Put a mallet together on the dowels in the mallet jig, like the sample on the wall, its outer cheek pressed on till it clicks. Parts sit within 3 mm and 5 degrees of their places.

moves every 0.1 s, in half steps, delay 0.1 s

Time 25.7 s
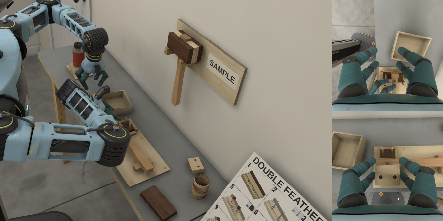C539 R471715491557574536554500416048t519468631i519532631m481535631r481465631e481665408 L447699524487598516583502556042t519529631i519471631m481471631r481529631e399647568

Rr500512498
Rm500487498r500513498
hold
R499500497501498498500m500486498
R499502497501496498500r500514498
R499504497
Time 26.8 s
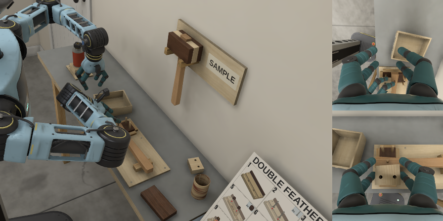C539 R471717491557574537555500417048t519468631i519532631m481535631r481465631e480666407 L447699524487598516583502556042t519529631i519471631m481471631r481529631e399647568

R499508497
Rm500483497r500517497
hold
Rr500518497
Rm500482497
hold
R499500497t500497500i500503500m500484497r500516497
R499502497501500503500
R499504497
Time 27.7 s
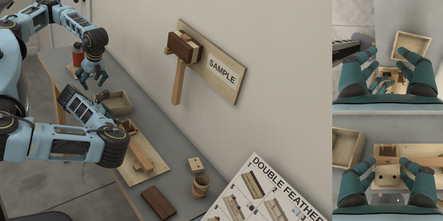C539 R471719491556574537555500417050t519467631i519533631m481534631r481466631e480667407 L447699524487598516583502556042t519529631i519471631m481471631r481529631e399647568

R499508497501500503500
R499512497501500503500
R499518497m500485497r500515497e500500500
R497520497e501494503
R497522497e501490507
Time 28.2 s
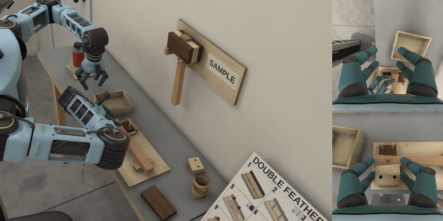C539 R471721491555574538555501417053t519465631i519535631m481534631r481465631e480667407 L447699524487598516583502556042t519529631i519471631m481471631r481529631e399647568

R497520497e501490507
R499516497e500494506
R499512497
R499508497
hold
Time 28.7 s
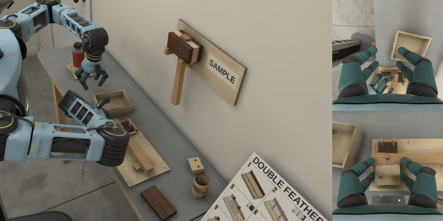C539 R471725491555574538555501417053t519465631i519535631m481534631r481465631e480666408 L447699524487598516583502556042t519529631i519471631m481471631r481529631e399647568

Rm500486497
Rr500515497 L499498497
Rm500486498
hold
Rt500492500i500508500m500495500r500506499
Rm500497500r500504499
Rm500498500r500503499
